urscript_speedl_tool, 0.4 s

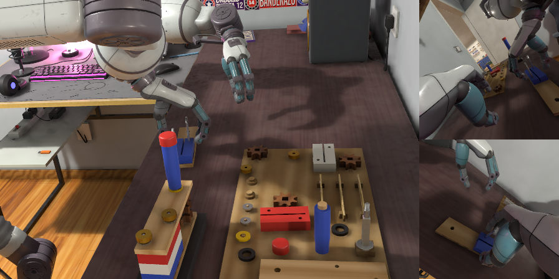R -126 580 1155, 0 100 -1, 100 0 -7, 61, tips 22 18 153, 34 98 154, 9 99 154. L 33 535 1276, 9 90 -42, -17 43 89, 60, tips 21 -18 154, 30 -99 155, 6 -99 154. Base. Camera 634, -4 46 89, 100 10 0

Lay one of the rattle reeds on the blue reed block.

speedl(in_tool([-0.006, 0.012, -0.033, 0.00, 0.02, 0.00]), a=5) # right
rq_move(133) # right
set_thumb([0.000, 0.014, 0.000]) # right
set_index([0.000, -0.011, 0.000]) # right
set_middle([0.000, -0.010, 0.000]) # right
speedl(in_tool([0.000, 0.000, 0.000, 0.00, 0.00, 0.00]), a=5) # left
rq_move(126) # left
set_thumb([0.000, 0.000, 0.000]) # left
set_index([0.000, 0.000, 0.000]) # left
set_middle([0.000, 0.000, 0.000]) # left
set_base([0.000, 0.000, 0.000])
